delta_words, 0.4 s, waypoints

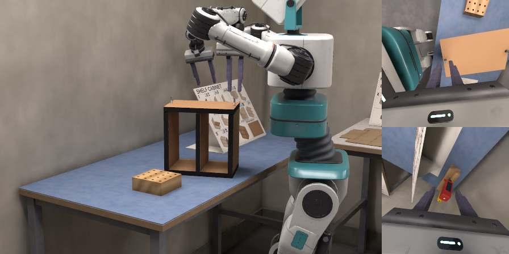R 73 342 2656, 24 90 37, -96 16 23, 66. L 158 288 2034, 0 100 0, -97 0 22, 24. Base. Camera 605, 0 21 98, 100 0 0

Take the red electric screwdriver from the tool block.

R right 6 down 16 away 42 tipaway 8 cw 20 tipleft 6 L right 0 B500500500
